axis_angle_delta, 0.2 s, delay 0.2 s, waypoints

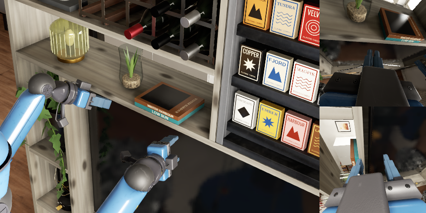R 704 -184 1228, 94 24 -24, -19 -24 -95, 54. L 704 80 1277, 81 -30 -51, -25 -95 17, 6. Camera -282 -907 2144, 67 52 -53, 63 -78 2

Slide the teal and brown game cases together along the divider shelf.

right position: 0.2 0.3 1.5; rotation: 0.59 -0.57 -0.57 16.4; gripper: 5.1
left position: 0.3 -2.1 1.9; rotation: -0.27 -0.95 -0.14 9.9; gripper: 0.0
